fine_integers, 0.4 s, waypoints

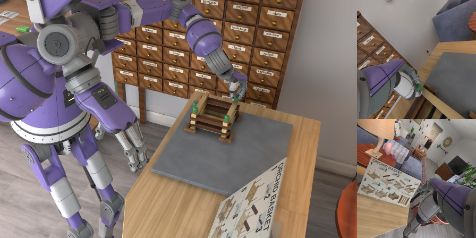R 491 -219 434, 0 0 -100, 100 0 0, 96, tips 15 -12 123, 21 106 124, 4 106 125, -13 107 122. L 401 491 118, 1 3 -100, -26 -96 -3, 9, tips 15 -34 124, 23 -59 125, 6 -58 125, -10 -42 56. Base. Camera 883 -581 927, -45 64 -63, 81 59 3
49112,-21900,43411,-22202,-22224,-40,9600,1494,-1205,12306,2112,10565,12424,394,10633,12532,-1255,10668,12163,40051,49086,11791,-30859,4097,-113,947,1528,-3420,12384,2341,-5940,12507,631,-5794,12506,-997,-4231,5612,0,0,0

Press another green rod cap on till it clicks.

49081,-21911,43388,-22223,-22227,-3,9600,1492,-1200,12307,2112,10562,12425,393,10631,12533,-1256,10666,12164,40066,49110,10663,-30863,4085,-125,0,1647,-5301,11706,2218,-5107,12213,585,-4972,12135,-993,-4195,5629,-3,0,0
